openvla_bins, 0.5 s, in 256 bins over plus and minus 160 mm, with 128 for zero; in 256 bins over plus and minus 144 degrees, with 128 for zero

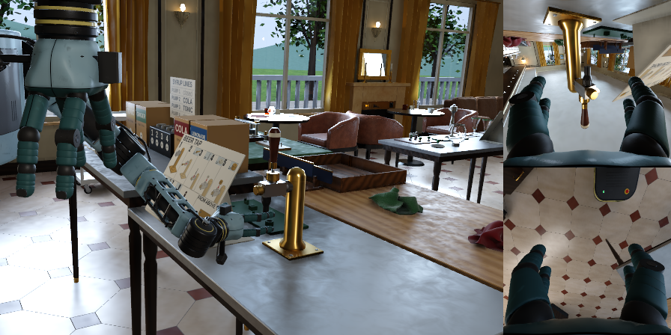R -189 1 533, -4 98 22, 5 -22 98, 112, tips 19 -66 131, 19 66 131, -19 66 131, -19 -66 131. L -14 127 1278, 47 -11 88, -88 -14 45, 112, tips 19 66 131, 19 -66 131, -19 -66 131, -19 66 131. Base. Camera 544, 4 -98 -22

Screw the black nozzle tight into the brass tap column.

done
